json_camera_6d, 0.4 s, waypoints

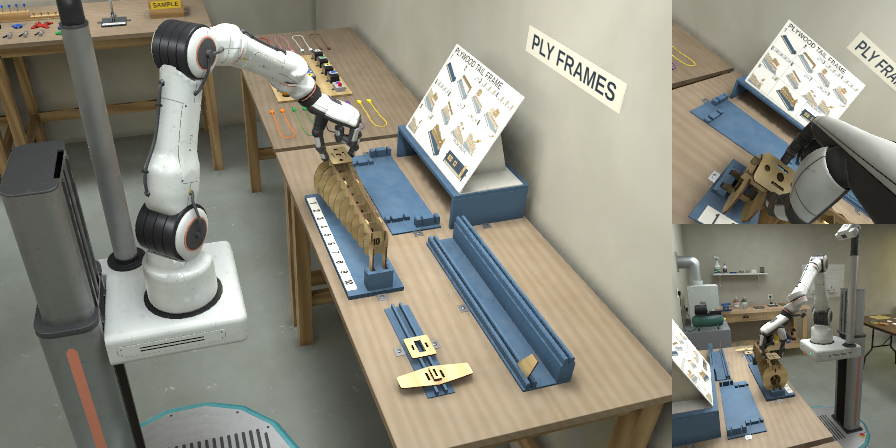R 9 -196 1813, 2 83 56, 96 -16 21, 34, tips 22 27 176, 22 101 178, 9 64 89, -15 61 80, -31 59 72. Base. Camera 1051, 0 -83 -56
{"arm": {"position": [0.009, -0.196, 1.813], "rotation": [-0.265, -0.537, 0.801, 0.964, -0.165, 0.208], "gripper": 0.034, "thumb": [0.022, 0.027, 0.176], "index": [0.022, 0.101, 0.178], "middle": [0.009, 0.064, 0.089], "ring": [-0.015, 0.061, 0.080], "little": [-0.031, 0.059, 0.072]}, "base": [0.000, 0.000, 0.000]}

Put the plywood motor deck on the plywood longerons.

{"arm": {"position": [0.011, -0.186, 1.820], "rotation": [-0.265, -0.536, 0.802, 0.964, -0.157, 0.214], "gripper": 0.019, "thumb": [0.023, 0.038, 0.175], "index": [0.023, 0.091, 0.176], "middle": [0.009, 0.064, 0.089], "ring": [-0.015, 0.061, 0.079], "little": [-0.030, 0.059, 0.072]}, "base": [0.000, 0.000, 0.000]}
